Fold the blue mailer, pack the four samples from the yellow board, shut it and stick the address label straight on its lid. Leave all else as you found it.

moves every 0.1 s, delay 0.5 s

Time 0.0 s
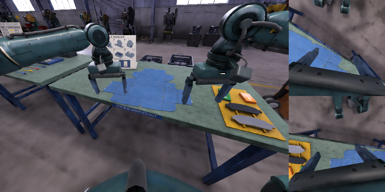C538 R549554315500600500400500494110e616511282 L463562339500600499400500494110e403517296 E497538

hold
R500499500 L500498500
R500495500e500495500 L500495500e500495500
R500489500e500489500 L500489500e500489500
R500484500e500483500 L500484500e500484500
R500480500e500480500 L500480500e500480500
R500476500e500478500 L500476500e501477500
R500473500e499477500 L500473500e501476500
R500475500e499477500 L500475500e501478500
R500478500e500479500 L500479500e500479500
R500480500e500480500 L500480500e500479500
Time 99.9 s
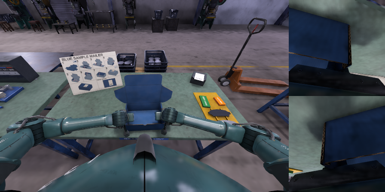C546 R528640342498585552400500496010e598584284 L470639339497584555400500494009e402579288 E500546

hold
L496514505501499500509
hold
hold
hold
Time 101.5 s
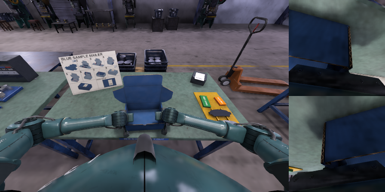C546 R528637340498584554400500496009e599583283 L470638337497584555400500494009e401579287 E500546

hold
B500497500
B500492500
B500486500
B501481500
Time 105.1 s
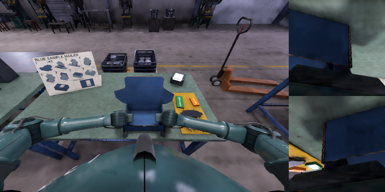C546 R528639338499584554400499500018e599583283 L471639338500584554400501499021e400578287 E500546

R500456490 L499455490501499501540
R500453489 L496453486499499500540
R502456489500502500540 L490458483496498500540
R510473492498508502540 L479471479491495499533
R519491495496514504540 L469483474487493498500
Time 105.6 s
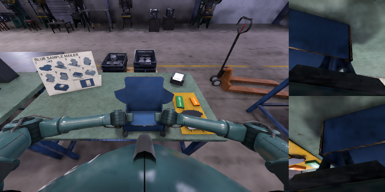C546 R527635337500585553400500500033e599581284 L471636337500584554400501499033e400577287 E500546

R524502497495518505532 L464491472485492497500
R525503497495519505500 L463493472485491497500
R524503496495518505500e509503488 L464495473485491498500
R524503496495518505500 L464495473484491498500
R524502496495519505500 L464494472484491498500
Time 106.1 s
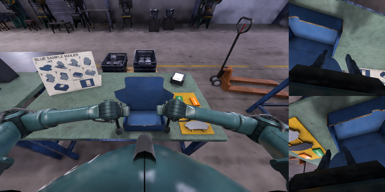C546 R529614333501585553400498505043e602575287 L467614329499587549400501496062e394568288 E500546

R524502497495519505500 L464493472485491497500
R524502496495518506500 L464493473485492497500
R524502496495518506500 L467494475485493498500
R523502496495518505500 L479496484490495499500
R523502496495518505500
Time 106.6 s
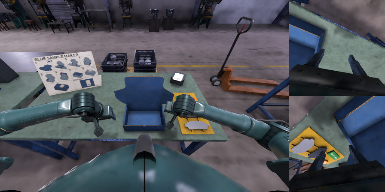C546 R541615331509590543407491537075e607576282 L448610315498597525402503480077e380559275 E500546

R523502497495519505500
R523502497495519505500
R522502496494518505500 L500500500
R523502496495518506500
R523502496495518506500
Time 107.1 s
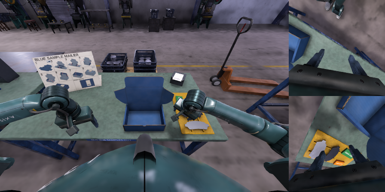C546 R554616329512594531426488566075e613574276 L432607302500600501406500467077e370549260 E500546

R523502496495518505500
R522502496495518505500
R522503496495518505500
R522503497495518505500
R521505497495518505500
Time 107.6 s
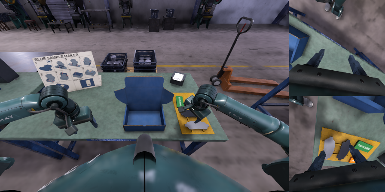C546 R566617327511598518453489588075e618571270 L432607302500600500406500466077e370549260 E500546

R518515497496516505500
R515523497497513504500
R509518499498507502500
hold
R500500500500500500500
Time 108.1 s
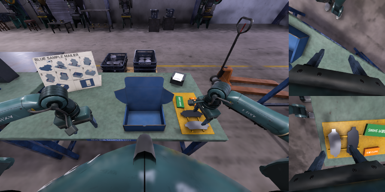C546 R578618325505600505485495599075e623568264 L432607302500600500406500466077e370549260 E500546

hold
R499502500
R495513500500497500500
R491525500500495500500e492515501
R493530499500496500500
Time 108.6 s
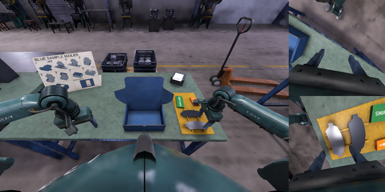C546 R584625324500600500504500600075e624568261 L432607302500600500406500466077e370549260 E500546

R497528500500498500500
R500522500
R500516500
R500509500
hold
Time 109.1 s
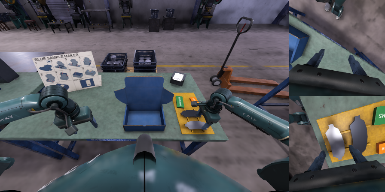C546 R582630324500600500501500600075e623570261 L432607302500600500406500466077e370549260 E500546

hold
R500499499500500500460
R500499500500500500460
R500500500500500500460
R500500500500500500460
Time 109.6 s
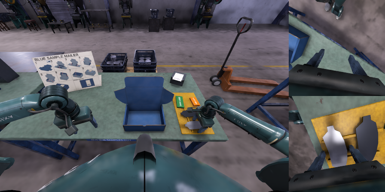C546 R582641324500600500499500600075e620575261 L432607302500600500406500466077e370549260 E500546

R500500499500500500460
R500500499500500500490
R500500500500500500490
R500500500500500500490
hold
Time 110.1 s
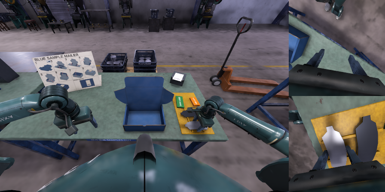C546 R581641324500600500499500600055e621574261 L432607302500600500406500466077e370549260 E500546

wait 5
R499499500
hold
hold
R500499500
hold
R500498500
R500490500
R500480500
R499464500
R495452499
R481454498
R465467496
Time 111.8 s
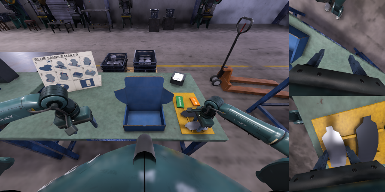C546 R581640324500600500499500600055e621574260 L432607302500600500406500466077e370549260 E500546

R452480496
R447488498
R445494501e472512533
R445496504e473501538
R446497506e472494540
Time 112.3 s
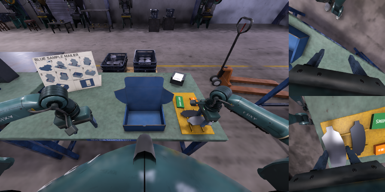C546 R578623323500600500499500600055e623569263 L432607302500600500406500466077e370549260 E500546

R446498507e467497537
R446499508500501500500e464496536
R446499508e460497533
R445499509e459492532
R445499509e457493527
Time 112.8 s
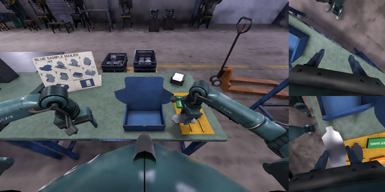C546 R551617323500600500499500600055e610575278 L432607302500600500406500466077e370549260 E500546

R447503509
R450509509
R462525510
R477540511
R491551510
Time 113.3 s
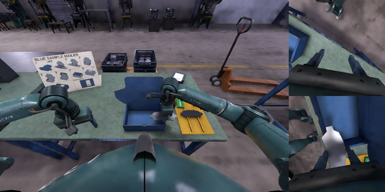C546 R523617327501600499500501600055e591573297 L432607302500600500406500466077e370549260 E500546

R498550509
R501538505
R502524502
R501510500
R501503500
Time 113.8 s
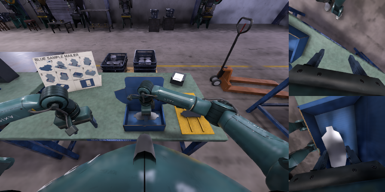C546 R501627332501600499500501600055e570575303 L432607302500600500406500466077e370549260 E500546

hold
hold
R501502500500500500513
hold
hold
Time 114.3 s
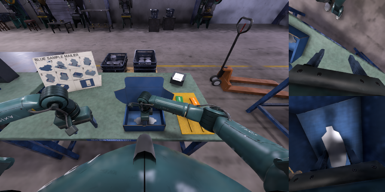C546 R500644334500600500500500600055e567580300 L432607302500600500406500467077e370549260 E500546

hold
R500494498
R500480497
R500466496
R500458494
R500457492e505490506
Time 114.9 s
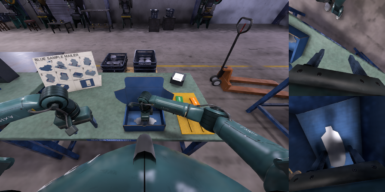C546 R500644335500600500500500600067e567580300 L432607302500600500406500466077e370549260 E500546

R500456491
R512467491500500500508
R534483492
R552497491
R558500491499501500500
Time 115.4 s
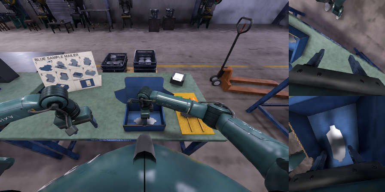C546 R500632333500600500500500600068e570576303 L432607302500600500406500466077e370549260 E500546

R557500491
R556500491
R557501492
R556501492499501499500
R557500496
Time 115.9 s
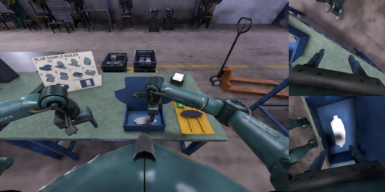C546 R512618328500600501500499600076e582572301 L432607302500600500406500466077e370549260 E500546

R555500502500501500500
R553500512500501500500
R550499523
R545500532500501500500
R542500538500502500500
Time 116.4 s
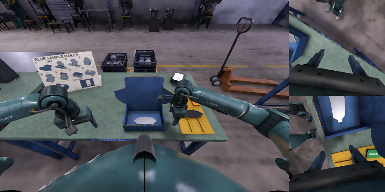C546 R542618324500600500501500600076e608567287 L432607302500600500406500466077e370549260 E500546

R536507537
R529519531500501500500
R518522521
R508514510
hold
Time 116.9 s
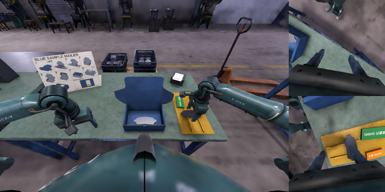C546 R569618332500600500503500600076e620560277 L432607302500600500406500466077e370549260 E500546

hold
R500500499
R499507500500499500500
R497518500500498500500
R495527501500497500500
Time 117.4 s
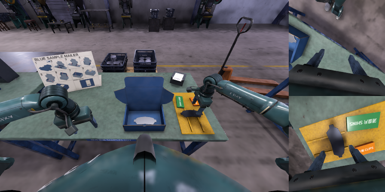C546 R582625346500600499504501600076e617562280 L432607302500600500406500466077e370549260 E500546

R495530501500496500500
R496527501
R498520500
R499512500
hold
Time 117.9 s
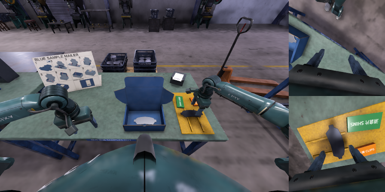C546 R581628346500600500503500600076e616563280 L432607302500600500406500466077e370549260 E500546

hold
hold
R501500500500500500460
R500500500500500500460
R500500500500500500460
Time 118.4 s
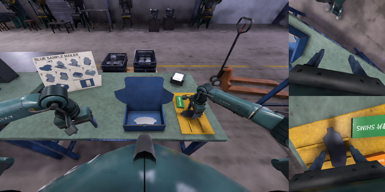C546 R580640346500600500499500600076e613567281 L432607302500600500406500466077e370549260 E500546

R500500500500500500460
R500500500500500500460
R500500500500500500490
R500500500500500500490
R500500500500500500490
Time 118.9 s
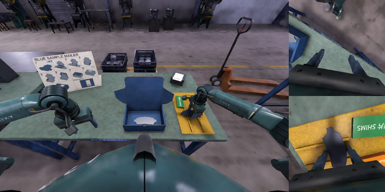C546 R580640346500600500499500600058e613568281 L432607302500600500406500466077e370549260 E500546

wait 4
R500491500
R500480500
R499462500
R496450495
R485455482
R473468469
R465483460
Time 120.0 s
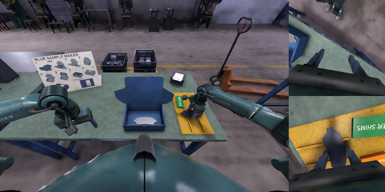C546 R580638346500600500499500600055e613567281 L432607302500600500406500466077e370549260 E500546

R462490459
R457494463
R451495472
R445497487
R443499499500500499500
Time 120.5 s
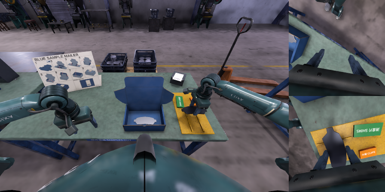C546 R572619337500600500499500600055e618561278 L432607302500600500406500466077e370549260 E500546

R442499506
R442499508
R443499509
R443499509
R443501509
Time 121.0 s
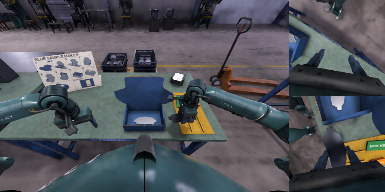C546 R548616324500600500499500600055e614565282 L432607302500600500406500466077e370549260 E500546

R445505510
R455520510
R468536511e468514500
R485549511e480519493
R496552511
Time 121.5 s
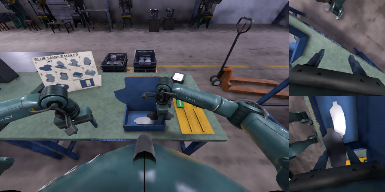C546 R518617328501600499500501600055e589570299 L432607302500600500406500466077e370549260 E500546

R501540507
R501524503
R501511500
hold
hold
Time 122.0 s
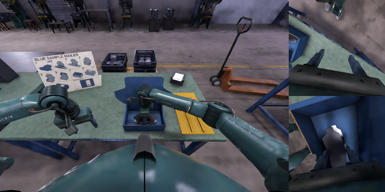C546 R500633333501600499500501600055e569576303 L432607302500600500406500467077e370549260 E500546

R501502500500500500513
hold
hold
hold
R500498499
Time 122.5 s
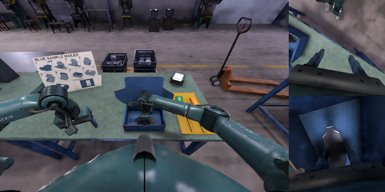C546 R500642334500600500499500600055e567579301 L432607302500600500406500466077e370549260 E500546

R500486499
R500471498
R500462495
R500461492
R500460492
R504462491499499500506
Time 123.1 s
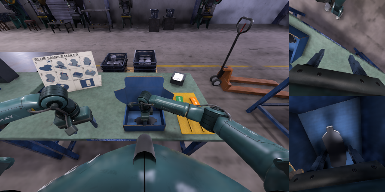C546 R500642334500600500499500600068e567580300 L432607302500600500406500466077e370549260 E500546

R523476490500493499500
R544492490501487498500e541497490
R555500489501484498500
R557500489501484498500
R556500489501484497500
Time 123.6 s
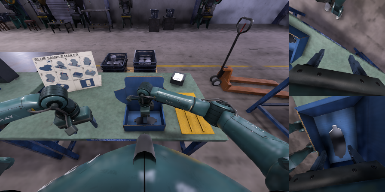C546 R500624331500600500499500600068e570574304 L432607302500600500406500466077e370549260 E500546

R556501489501484497500
R556501489501483498500
R555501489501483498500
R556500490501483497500
R554500494501483497500
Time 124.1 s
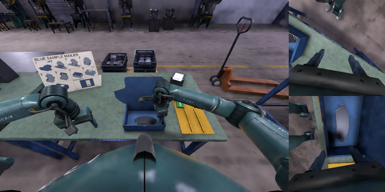C546 R521618326502600503478498598074e591570298 L432607302500600500406500466077e370549260 E500546

R547500504501482498500
R538500515502481498500
R527500529502481497500
R516500539502481497500
R508500548502481498500
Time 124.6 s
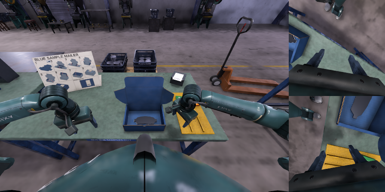C546 R551618321505600507450496586074e615562282 L432607302500600500406500466077e370549260 E500546

R504500552502481498500
R502500555502481497500
R501500555502481497500
R501501554502481498500
R501503553503481498500
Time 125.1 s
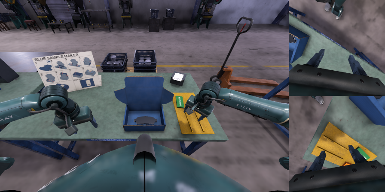C546 R568618331506599512424497565074e622556275 L432607302500600500406500466077e370549260 E500546

R500514546503483498500
R500523536502487498500
R500519520501493499500
hold
R500501500
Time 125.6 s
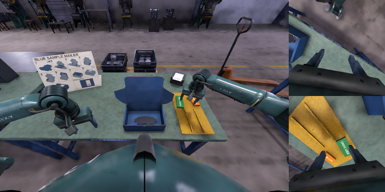C546 R570619359505598517406498535074e612557289 L432607302500600500406500466077e370549260 E500546

hold
hold
hold
R498512500500499499500
R496524500500498500500
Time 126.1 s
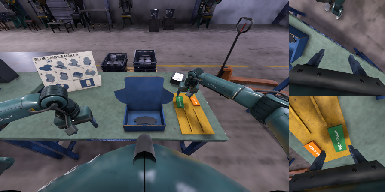C546 R570626374503598520401500517074e602559296 L432607302500600500406500467077e370549260 E500546

R494531500500497500500
R495529500
R497524500
R499516500
R500509500500499500500
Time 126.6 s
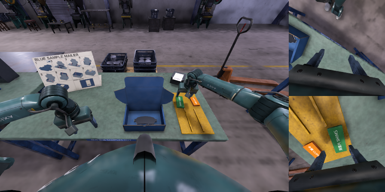C546 R570629374504598520401501516074e601560297 L432607302500600500406500466077e370549260 E500546

hold
hold
R500499500500500500460
R500499500500500500460
R500499500500500500460
